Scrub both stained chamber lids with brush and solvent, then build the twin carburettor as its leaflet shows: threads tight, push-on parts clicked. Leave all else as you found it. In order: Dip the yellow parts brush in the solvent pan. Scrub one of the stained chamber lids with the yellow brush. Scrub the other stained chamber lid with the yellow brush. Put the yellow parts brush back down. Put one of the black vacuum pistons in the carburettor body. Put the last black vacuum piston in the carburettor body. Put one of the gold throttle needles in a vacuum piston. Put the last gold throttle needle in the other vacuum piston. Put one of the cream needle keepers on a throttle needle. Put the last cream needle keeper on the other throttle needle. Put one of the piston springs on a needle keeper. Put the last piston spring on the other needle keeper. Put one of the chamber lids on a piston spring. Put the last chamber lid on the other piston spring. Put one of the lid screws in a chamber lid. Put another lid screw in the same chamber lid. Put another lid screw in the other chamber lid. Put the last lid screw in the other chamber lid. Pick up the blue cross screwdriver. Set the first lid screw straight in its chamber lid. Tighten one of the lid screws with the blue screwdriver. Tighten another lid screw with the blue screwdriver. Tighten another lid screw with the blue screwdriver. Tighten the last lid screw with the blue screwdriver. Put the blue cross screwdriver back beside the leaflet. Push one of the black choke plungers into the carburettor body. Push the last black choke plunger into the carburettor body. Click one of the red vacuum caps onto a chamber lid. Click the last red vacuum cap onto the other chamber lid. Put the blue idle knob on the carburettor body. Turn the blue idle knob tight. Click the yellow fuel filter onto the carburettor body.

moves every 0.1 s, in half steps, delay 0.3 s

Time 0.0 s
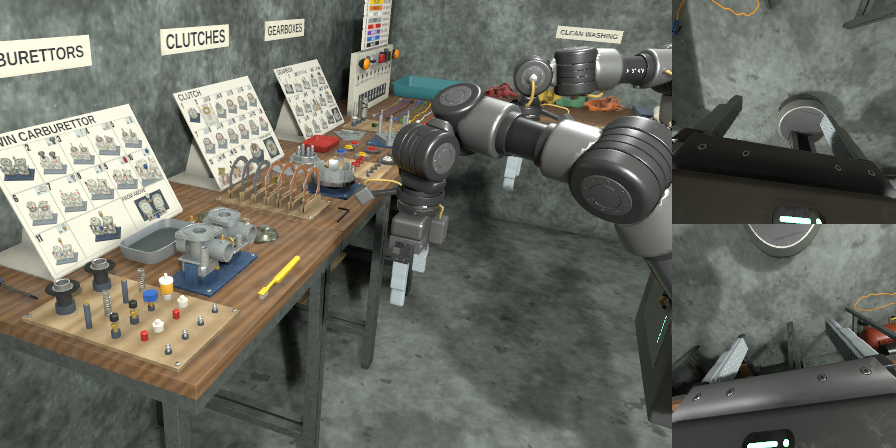C524 R600591526500600500461500408110e676529531 L537608441500600500540500592110e592547409

hold
R500498500 L500498500
R500494500e500494500 L500492500e500494500
R500486500e500486500 L500486500e501486498
R502478501e500478500 L500478500e499478498
R502472501e500472500 L502474501e499472498
R500466500e499464502 L500466500e501466498
R500460500e500460500 L500460500e500460500
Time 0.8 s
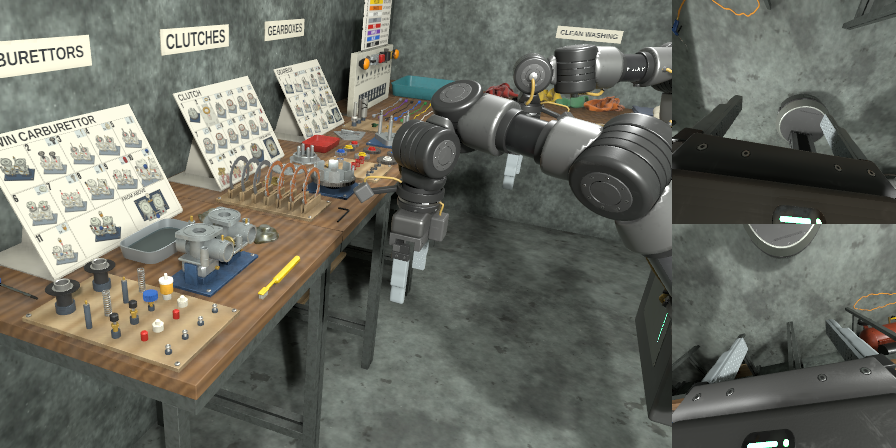C524 R600588526500600500461500408110e676526531 L537606441500600500539500592110e592544409

R500454500e501458498 L500452500e501456502
R500450500e501458496 L502448501e504454507
R500448500e501456496 L500448500e504454509
R502452501e501456498 L500452500e503456505
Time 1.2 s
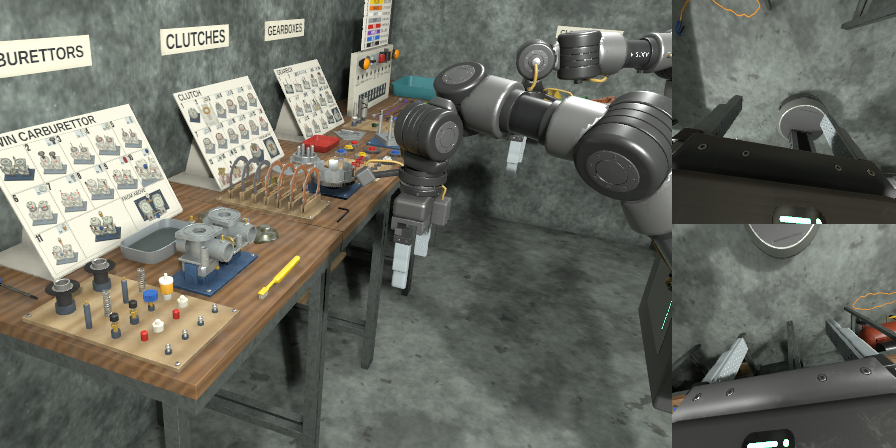C524 R600581526500600500461500408110e676518531 L537599441500600500539500592110e592536409

R500456500e499456502 L500456500e500456500
R500456500e499456502 L500456500e500456500
R500456500e500456500 L500456500e500456500
R500456500e500456500 L500456500e500456500
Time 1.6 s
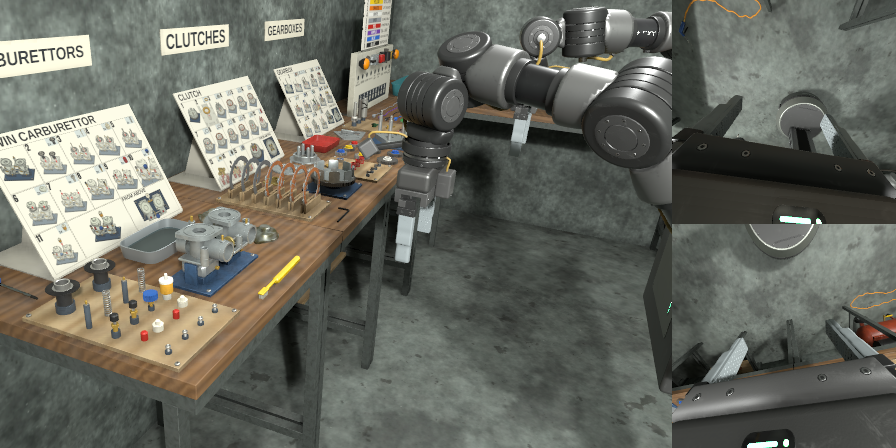C524 R600570526500600500461500408110e676509531 L537588441500600500539500592110e593526410

R500456500e500456500 L500454500e500456500
R500458500e500458500 L500458500e499458498
R500456500e500456500 L500456500e500456500
R500458500e500456500 L500458500e501456498
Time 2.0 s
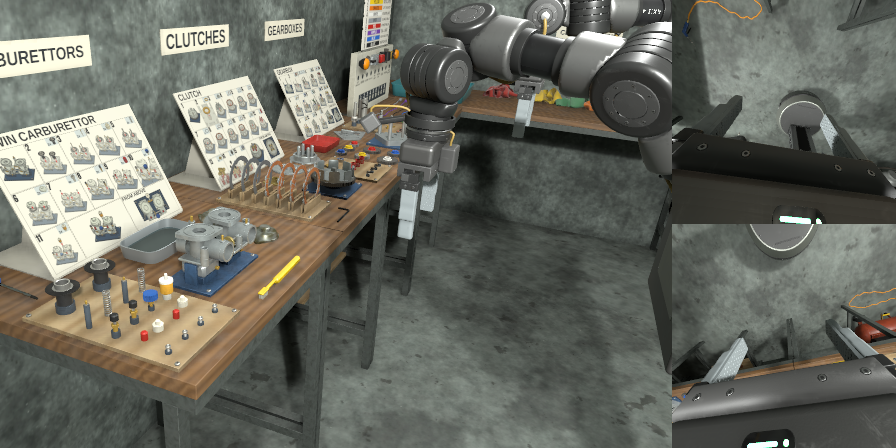C524 R600561526500600500461500408110e676500531 L537579441500600500539500592110e593517410

R500456500e500456500 L500456500e500456500
R502458501e500458500 L502458501e500458500
R502458501e500458500 L500458500e500458500
R500458500e499458502 L500458500e499458498
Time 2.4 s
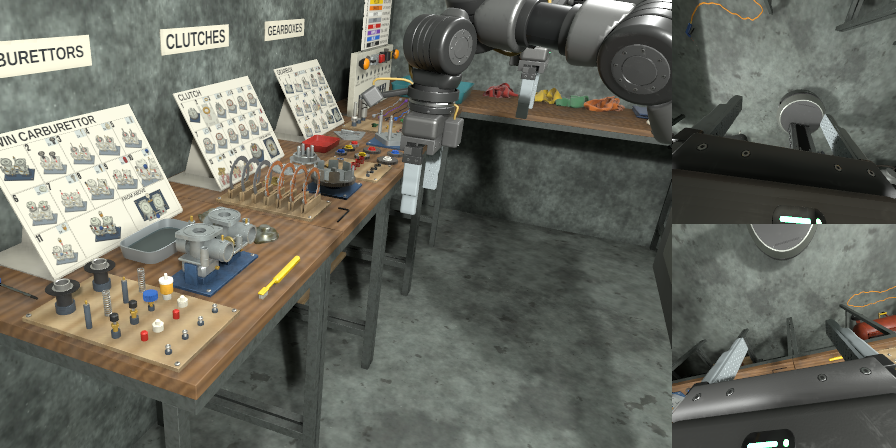C524 R600552526500600500461500408110e676490530 L537570441500600500540500592110e593508410

R500456500e500456500 L500456500e500456500
R500456500e500456500 L500456500e500456500
R500456500e501456498 L500454500e501456502
R500456500e500458500 L502456501e500458500
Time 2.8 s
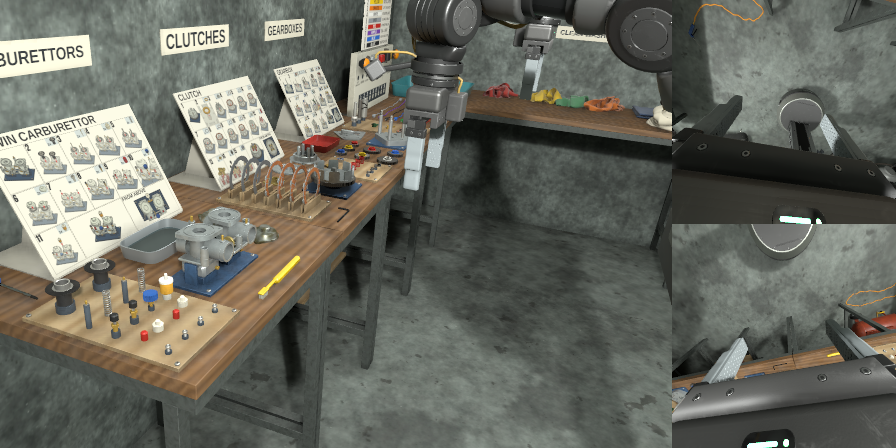C524 R600543526500600500461500408110e676481531 L537561441500600500539500592110e593498410

R500458500e500458500 L502458501e501458498
R500458500e500458500 L500458500e500458500
R500458500e500456500 L500456500e500456500
R502456501e500456500 L500456500e500458500
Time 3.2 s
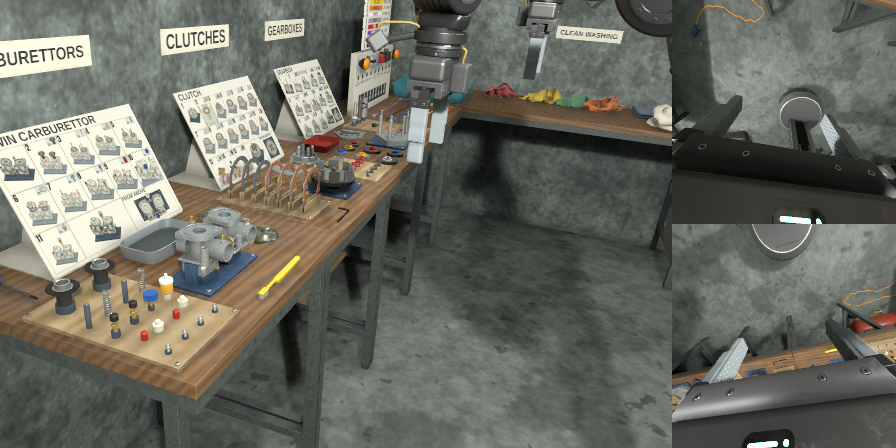C524 R600533526500600500461500408110e676472530 L537551441500600500539500592110e593489410

R502458501e499458502 L500458500e499458498
R500458500e499458502 L500460500e498458499
R500458500e500458500 L500458500e500458500
R500458500e500458500 L500458500e500458500
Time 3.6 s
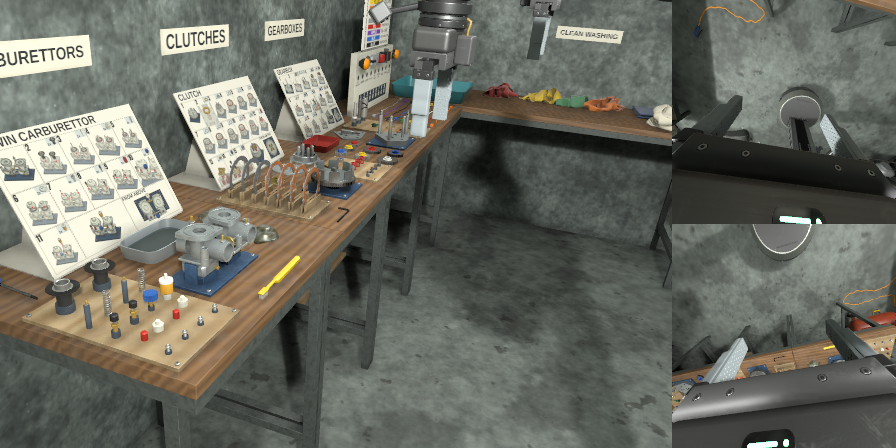C524 R600524526500600500461500408110e676463531 L537542441500600500539500592110e593480410

R500456500e500458500 L500456500e502458501
R500456500e500456500 L500458500e500456500
R502456499e500456500 L502456501e500456500
R502458501e500458500 L502458501e499458498
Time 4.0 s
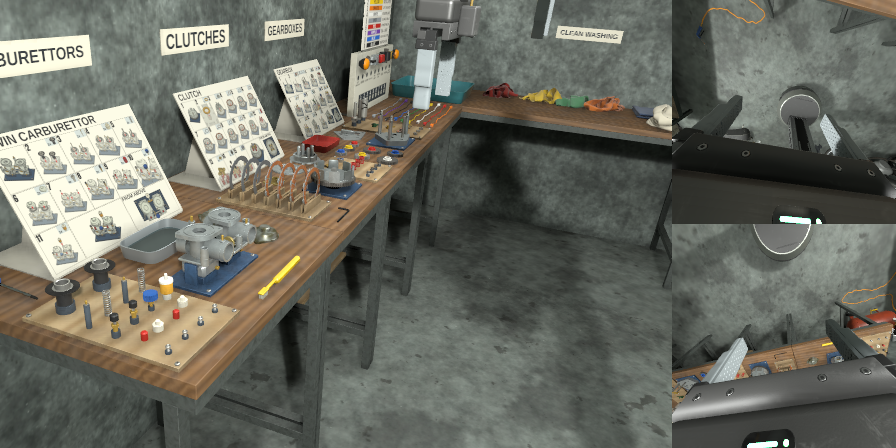C524 R600516526500600500461500408110e676454531 L537533441500600500539500592110e593471410

R500458500e500458500 L500456500e500458500
R500460500e500458500 L500458500e500458500
R500458500e500458500 L500458500e500458500
R500460500e500458500 L500460500e499458498
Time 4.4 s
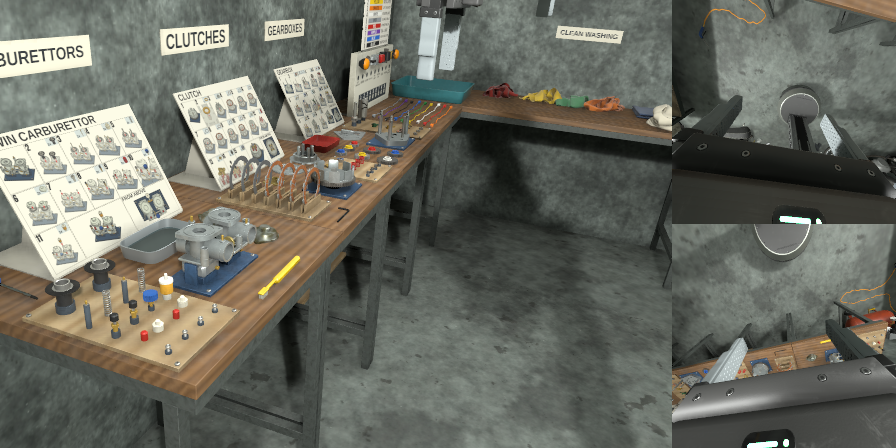C524 R600506526500600500461500408110e676445531 L537524441500600500539500592110e592462410

R500466500e499458504 L500466500e496460493
R500472500e498462506 L500472500e495466490
R500480500e499474504 L500480500e498476493
R500486500e500486500 L500488500e501486498
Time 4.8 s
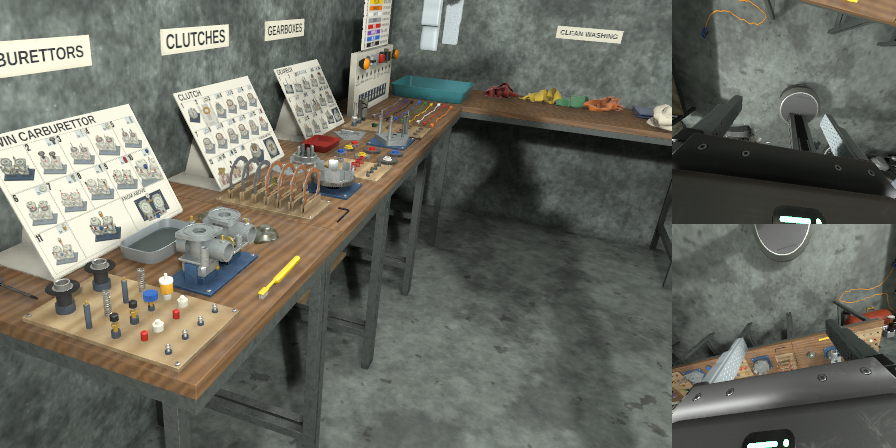C524 R600498526500600500461500408110e676436531 L537516441500600500540500592110e592454410

Le500494500
L502496501
hold
hold
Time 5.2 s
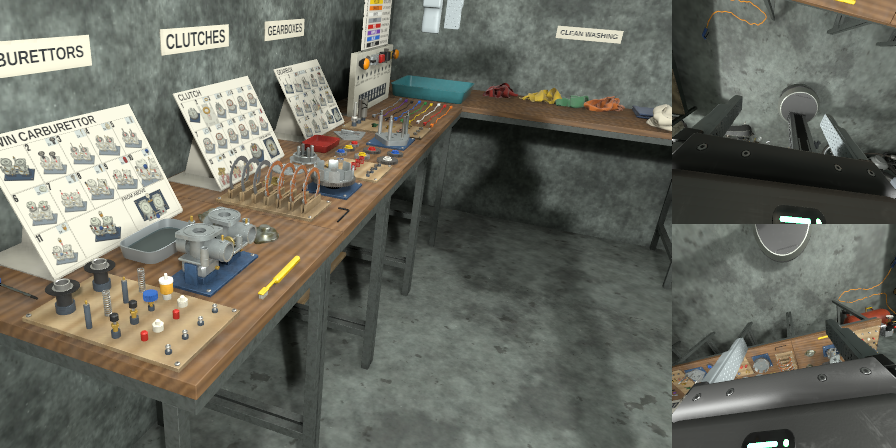C524 R600494526500600500461500408110e676432531 L537512441500600500540500592110e592450409

hold
R504518495501532502460 L512524501501516502460
R506538487503564503460 L526552505502534507460e495510426
R508550481503580503460e484508533 L541576508506546508460e492520406
R509554478503584505460e468516551 L551588511508552509460
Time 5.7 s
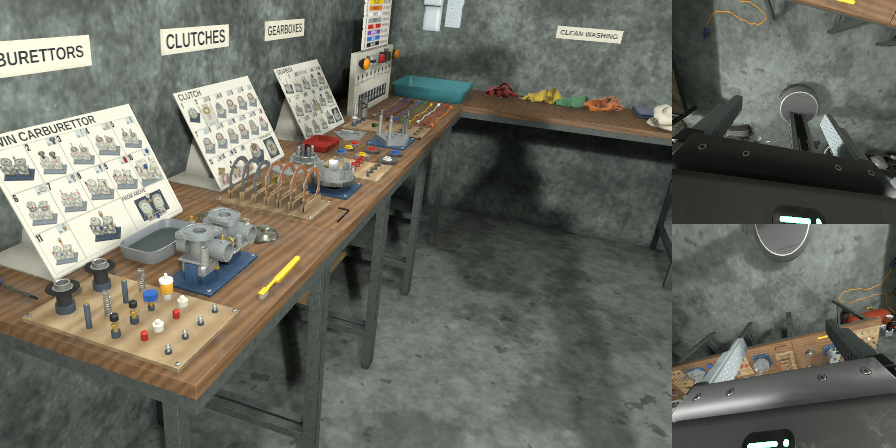C524 R600494526500600500458500409110e676432532 L538512441500600500540500591110e591450406

R510562480505588504460e448528564 L556598514510554509466
R509564482506588502460e438534557 L555598518510552507500e468558426
R509568484506588502462 L557600519511552505500e456574437
R512572481506588500500 L558604517511552505500e456574450
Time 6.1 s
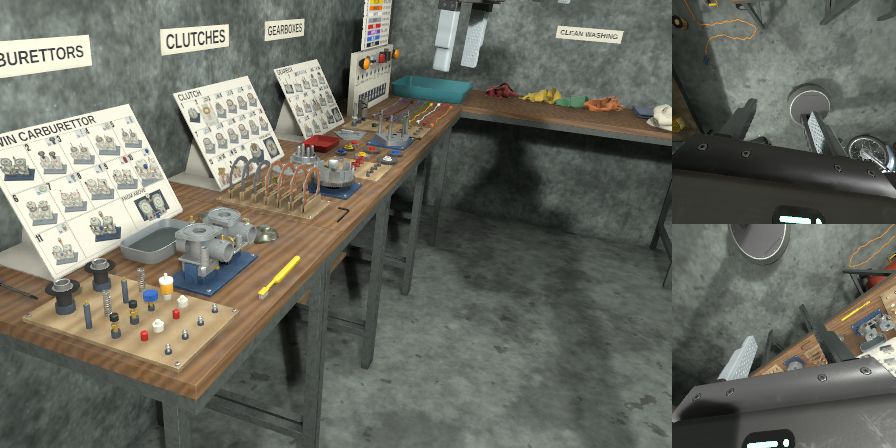C524 R601506522498600503415500448070e669436542 L547530443494600505569501572070e588456387

R513570477506586500500 L557600512511548505500e466562465
R516570473504588499500 L559600511512548503500e467558476
R516570475505588497500 L561600514512550501500e467562484
R515572477505588497500e446538505 L559600517510550501500e466562494
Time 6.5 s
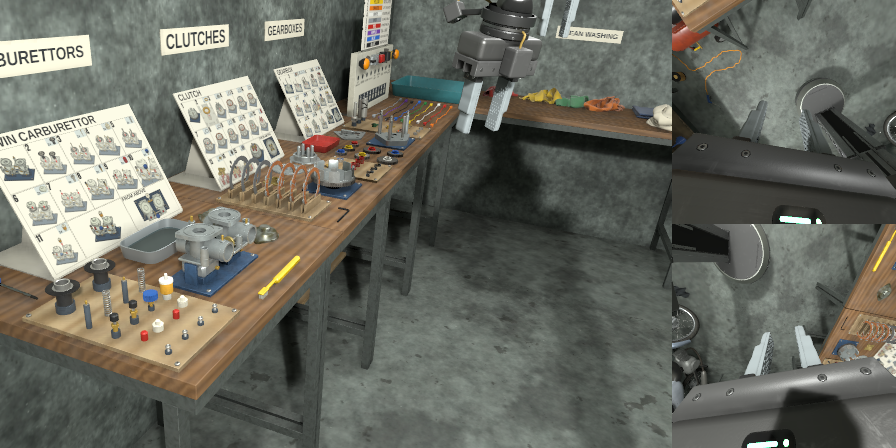C524 R604520518501600508400500510030e657443548 L558551447493599514591501542046e580470377

R513576477505586497500e448544508 L560602516510550501500e465566500
R514574475503586497500e444552515 L561600514511550499500e463572504
R515574471502588494500e442560520 L561600514511550497500e465578506
R515574471502588494500e445564525 L557592512511550497500
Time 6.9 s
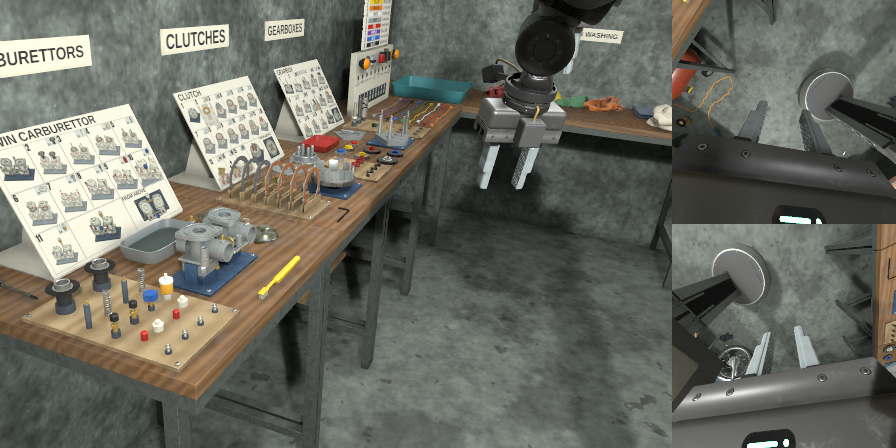C524 R607536513508599510426500567030e645451550 L571572450498597524600500507046e573483376

R515574471502588494500e448570528 L549576510511542497500e475584501
R514574473500588494500e455574533 L536556506507530498500e480574498
R515576471497590495500 L520532504504518499500
R513572470497588495500
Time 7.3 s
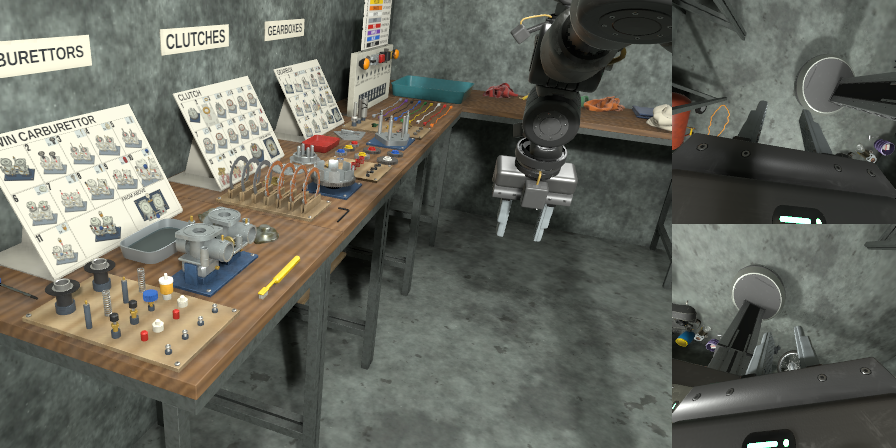C524 R610552506517599503481500598030e633465555 L584593452509595530596500471046e566500378

R513572470497586495500e464590537 L502500501
R510572472497586495500e469590535
R508572471495588494500e478584533
R508572471495590496500
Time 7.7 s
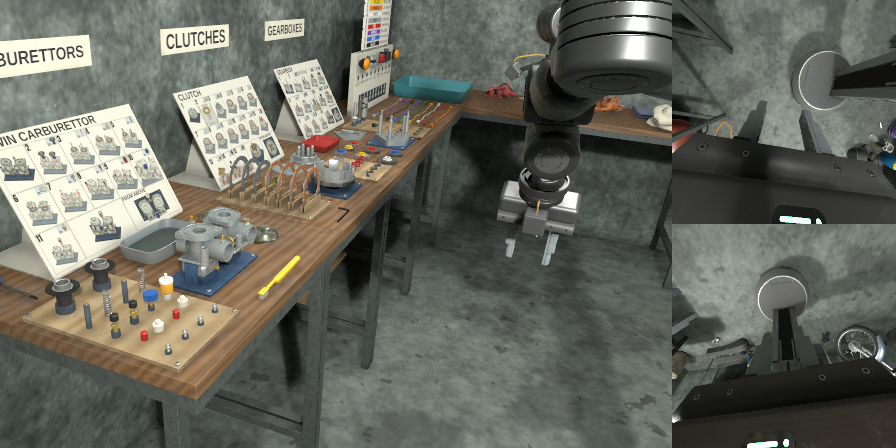C524 R612568500519598490544500590030e625483562 L587599453513594532592500460046e564506377

R508572471494590498500
R508568473494588498500
R507566475494586498500
R505564476494586500500e486562492
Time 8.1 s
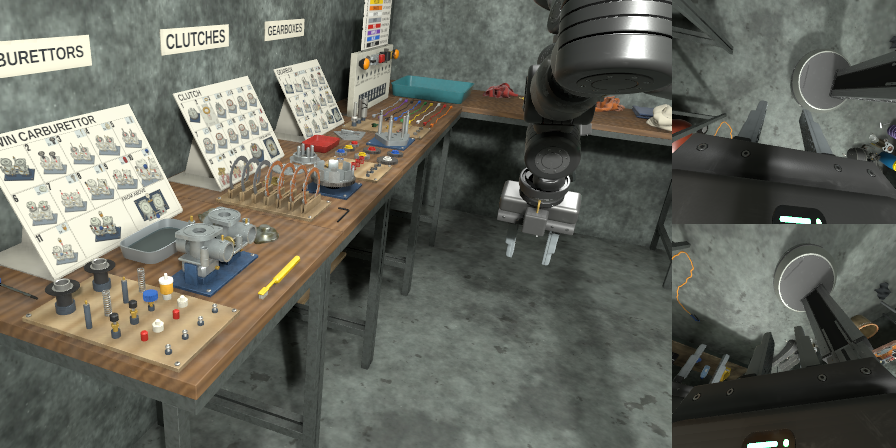C524 R614584494511597477589500545030e621501568 L587599453513594532592500461046e564506377

R502556480494578500500e487548482
R503546484496564501500
R503526490498536501500
R501508496
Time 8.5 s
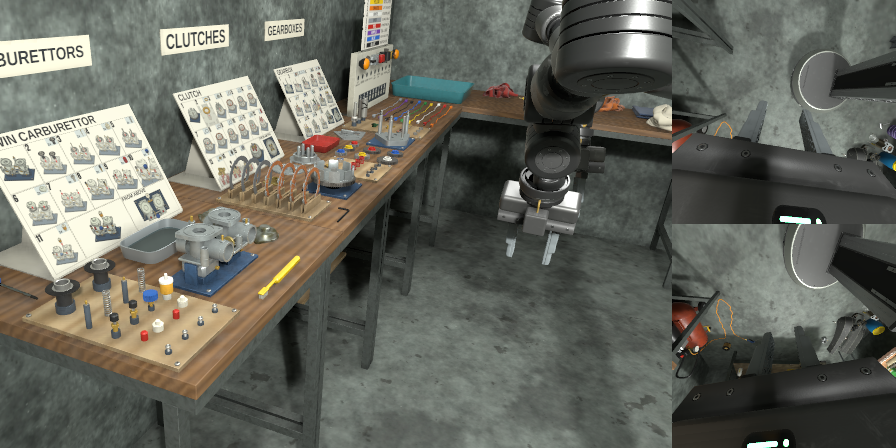C524 R615597489495596471599500484030e618514567 L587599453513594532592500461046e564506377

R500502500500502500500
hold
hold
hold
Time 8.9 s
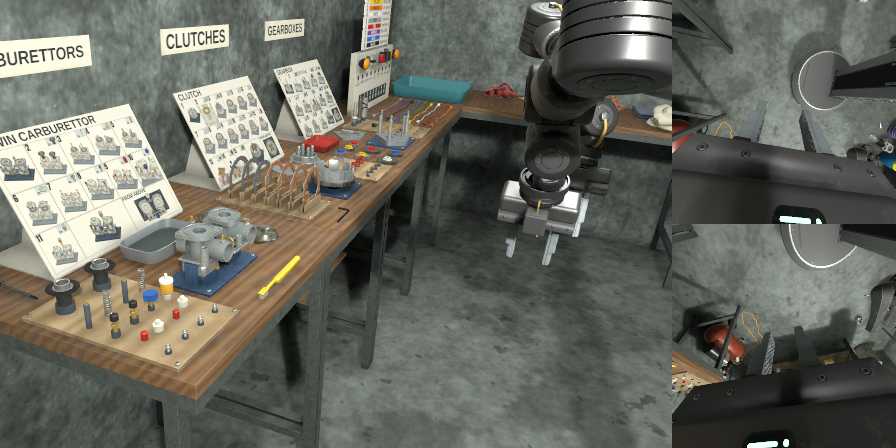C524 R615602487488595471593500462030e616517564 L587599453513594532592500461046e565506377

B504500502
B512500506
B521500510
B529500514
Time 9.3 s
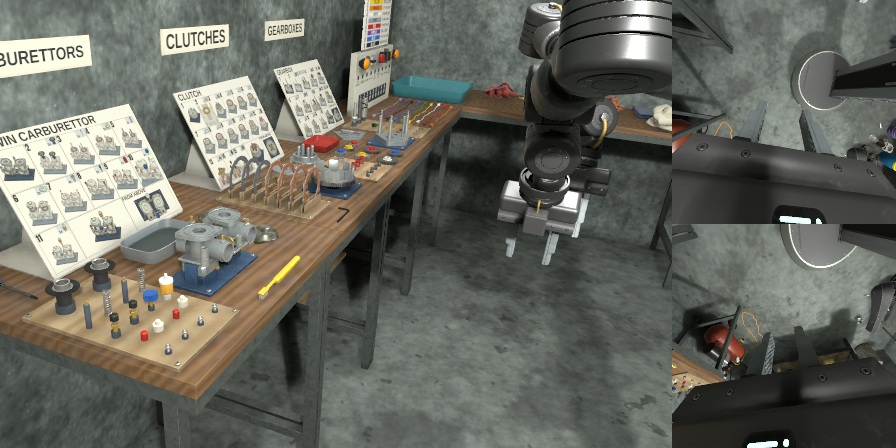C524 R615602487488595471592500462030e616517565 L587598453513594532592500461046e564506377

B537501518
B545501522
B552501524
B557501526
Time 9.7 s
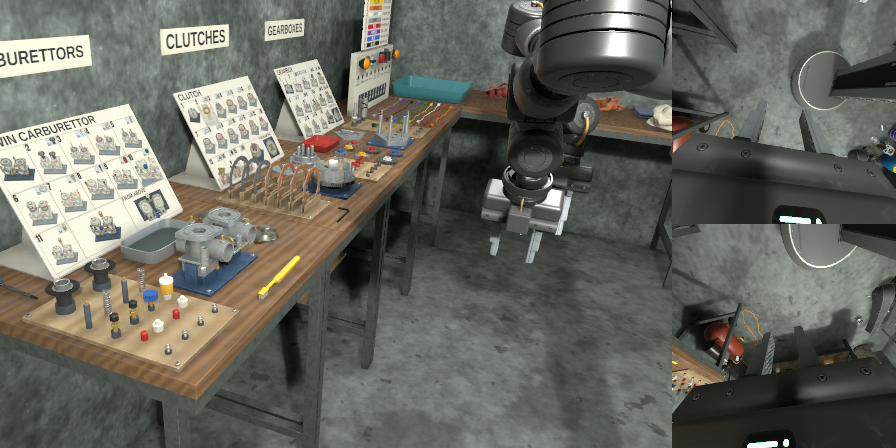C524 R603602488489595471594500466030e601517566 L576598453512594532593500465046e557506377

B561502529
L498500499 B565502531
B569502532
B571502532
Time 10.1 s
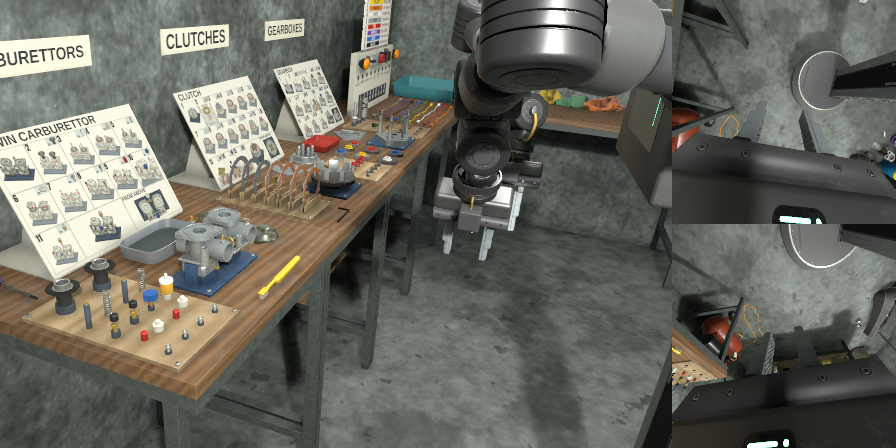C524 R579602490492595470596500473030e570517567 L555599453509594533596500472046e542506375

B571502533
B571502533
B570502533
B565502531
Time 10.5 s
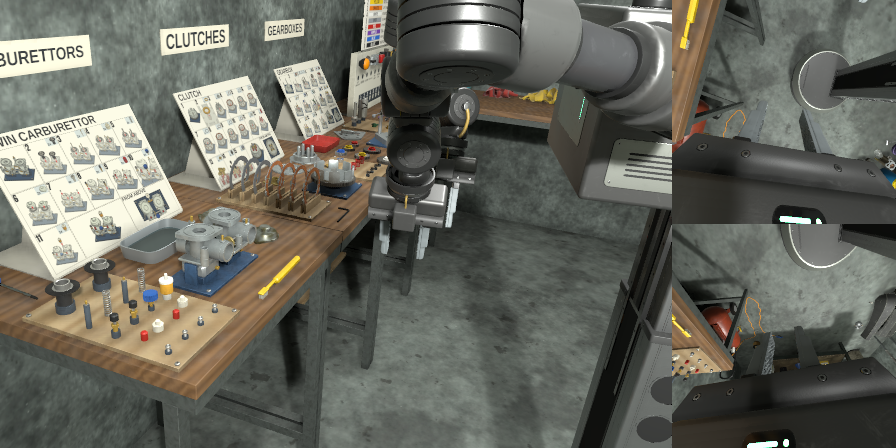C524 R548603489495595469599500483030e532517565 L528598449506594534598500481046e523506370

B563502530
B559502527
B553501524
B545501520
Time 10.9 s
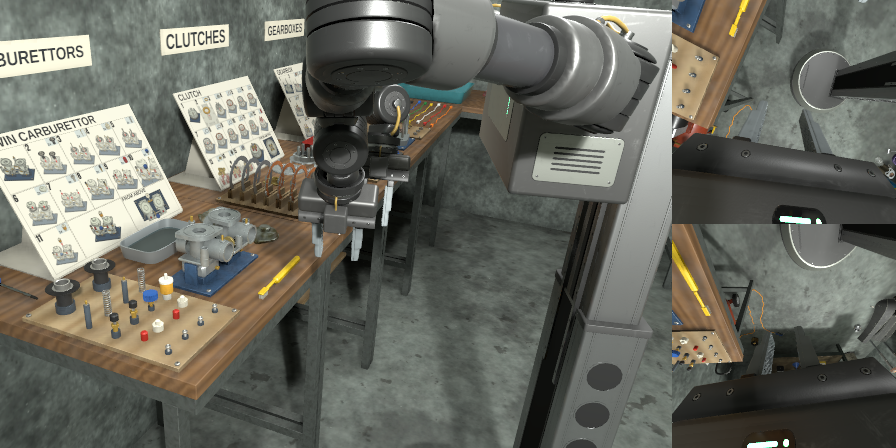C524 R519603485498595469600500492030e496517559 L503599444503594534600500491046e505506365

B538501518
L506498502 B531501515
B523501510
B514500506
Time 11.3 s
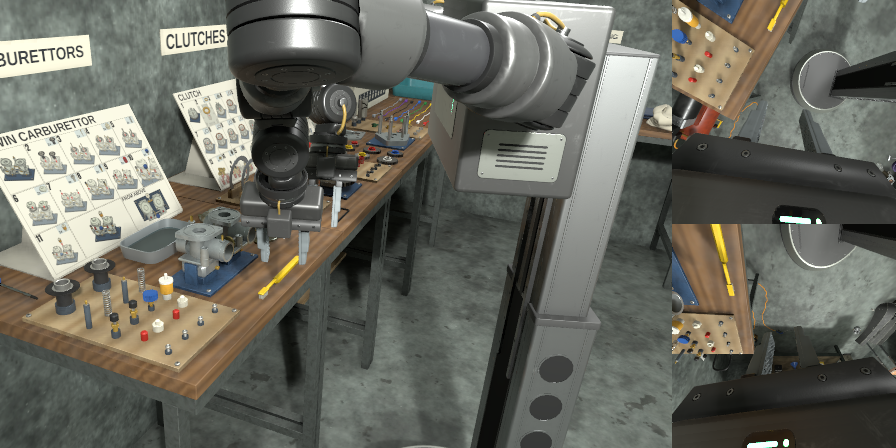C524 R499603481500595469600500499030e471517553 L485599438501594534600500498046e493506360

B507500501
B505500492
B509500477
B516500461
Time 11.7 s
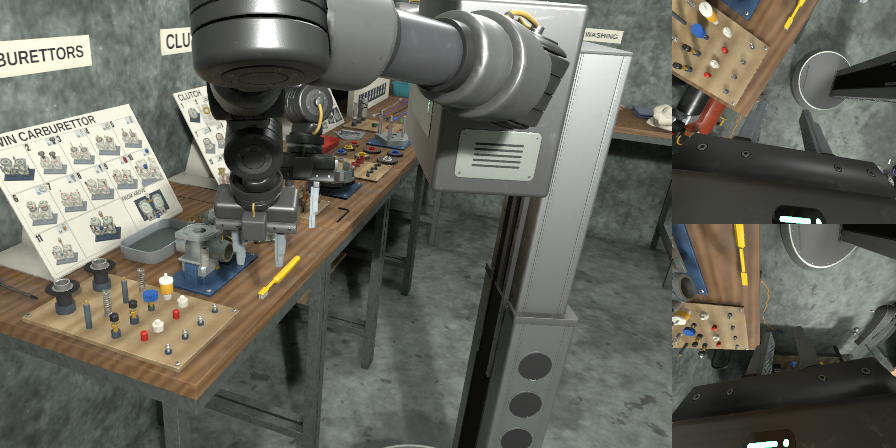C524 R492603479501595469600500501030e463517551 L479599437500594534600500500046e488506358

R493502504 L493502504 B521499446
R492502506 B526499435
B527499432
R501498504 B527499432
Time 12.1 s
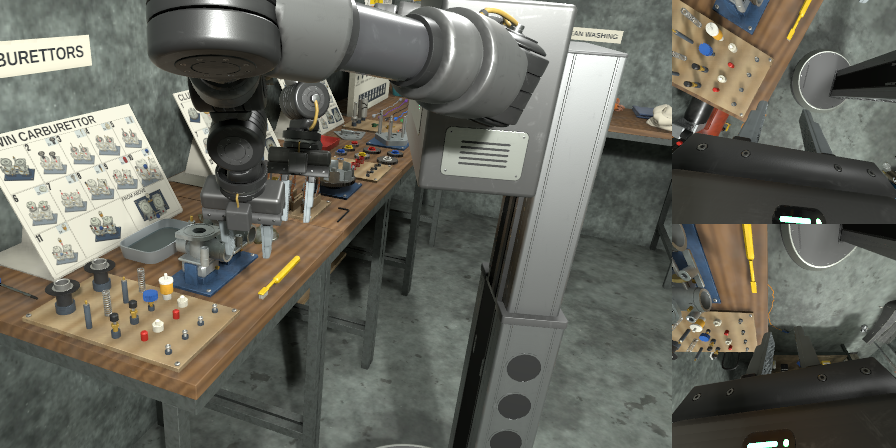C524 R486602487497595469600500490030e464517562 L469598447503594534599501489046e469506368

B525499435
L504498499 B522499445
B517499458
L501500498 B510500475
